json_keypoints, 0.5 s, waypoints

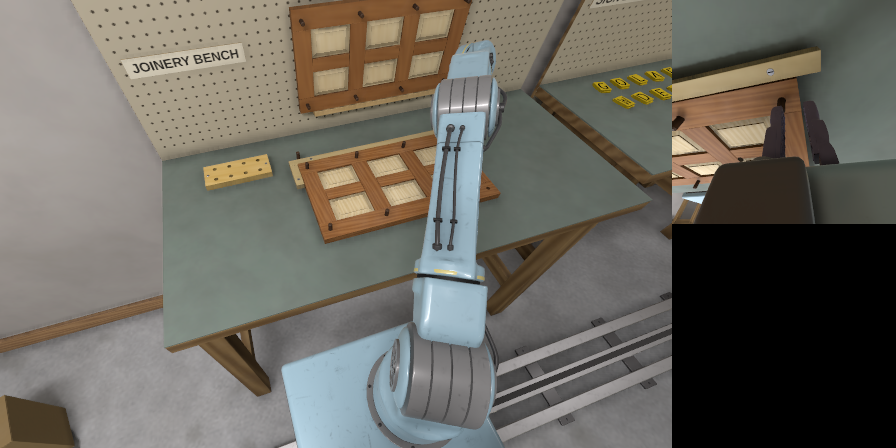R 639 -390 49, 3 0 -100, 0 -100 0, 20. Base. Camera 6 165 633, 57 -19 -80, -31 -95 0
{"arm": {"points": [635.4, -389.8, 168.8, 638.5, -370.3, 48.8, 638.6, -410.5, 49.0]}, "base": [0.0, 0.0, 0.000]}

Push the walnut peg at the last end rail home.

{"arm": {"points": [646.2, -391.2, 136.8, 645.9, -369.7, 17.1, 645.9, -409.9, 16.6]}, "base": [0.0, 0.5, -0.001]}
